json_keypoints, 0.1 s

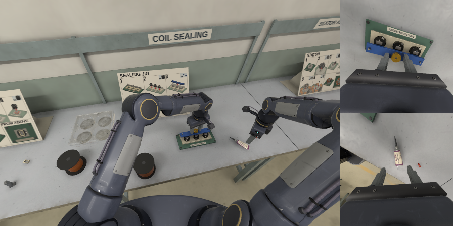R 443 -414 107, 0 0 -100, 80 -60 0, 60. L 513 -147 64, 1 0 -100, -40 92 0, 41. Base. Head 0 49. Camera 52 -2 741, 66 0 -75, 0 -100 0
{"right": {"points": [443.3, -415.1, 227.2, 411.0, -390.2, 107.4, 475.1, -438.8, 107.0]}, "left": {"points": [512.4, -147.6, 184.2, 500.8, -119.4, 64.2, 525.4, -175.3, 64.2]}, "base": [0.0, 0.0, 0.000], "head": [0.000, 0.852]}

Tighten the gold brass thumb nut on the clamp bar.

{"right": {"points": [443.3, -414.8, 227.2, 411.1, -390.0, 107.4, 475.1, -438.7, 107.1]}, "left": {"points": [512.4, -146.8, 183.3, 493.6, -123.7, 63.1, 532.7, -170.7, 63.5]}, "head": [-0.003, 0.851]}
